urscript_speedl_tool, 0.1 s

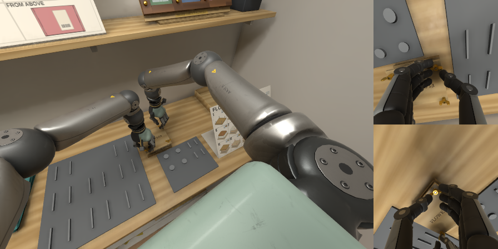R -163 617 545, 0 100 0, 95 0 -33, 13, tips 0 -16 145, 23 15 146, 0 15 147, -23 14 146. L -212 617 381, 0 100 0, -98 0 -20, 12, tips 0 16 145, 23 -14 147, 0 -14 147, -23 -14 146. Base. Head -34 49. Camera 706, 0 75 66, 100 0 0

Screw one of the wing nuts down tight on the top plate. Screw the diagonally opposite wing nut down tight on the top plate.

speedl(in_tool([0.000, 0.000, 0.000, -0.01, -0.03, -2.12]), a=5) # right
rq_move(230) # right
set_thumb([0.000, 0.000, 0.000]) # right
set_index([0.000, 0.000, 0.000]) # right
set_middle([0.000, 0.000, 0.000]) # right
set_ring([0.000, 0.000, 0.000]) # right
speedl(in_tool([0.001, 0.000, 0.005, -0.01, 0.01, -2.10]), a=5) # left
rq_move(230) # left
set_thumb([0.000, 0.000, 0.000]) # left
set_index([0.000, 0.000, 0.000]) # left
set_middle([0.000, 0.000, 0.000]) # left
set_ring([0.000, 0.000, 0.000]) # left
set_base([0.000, 0.000, 0.00])
set_head([0.00, 0.00])
